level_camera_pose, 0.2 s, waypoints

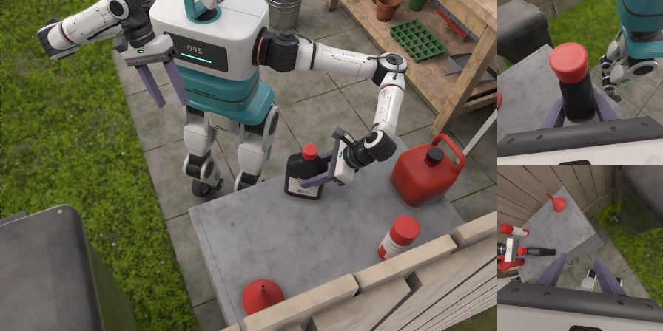R -217 789 726, 29 90 -33, -88 39 28, 70. L 147 1023 639, -61 78 16, 26 0 97, 55. Camera 1121, -2 83 55, 100 2 0
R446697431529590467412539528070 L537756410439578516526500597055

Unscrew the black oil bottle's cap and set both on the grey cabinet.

R447698431527591467413538532070 L536753410440578516526500597045
